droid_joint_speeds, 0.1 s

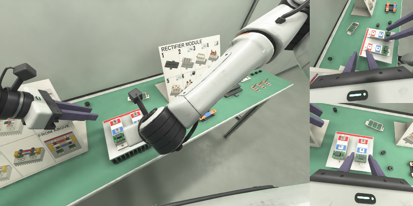R joints 113 13 -112 133 -121 72 112, 382 5 94, 55 17 -82, 30 -95 0, 56. L joints 80 77 -74 132 -91 59 6, 430 185 149, 40 -47 -79, -77 -64 0, 35. Torso joints 385. Base. Camera 149 -12 473, 67 -10 -73, -15 -99 0

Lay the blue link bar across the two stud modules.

[0.26, 0.19, 0.32, 0.09, 0.46, 0.06, -0.24, 0.56, -0.03, -0.43, -0.03, 0.05, -0.35, 0.06, 0.44, 0.70, 0.000, 0.000, 0.000, 0.00]
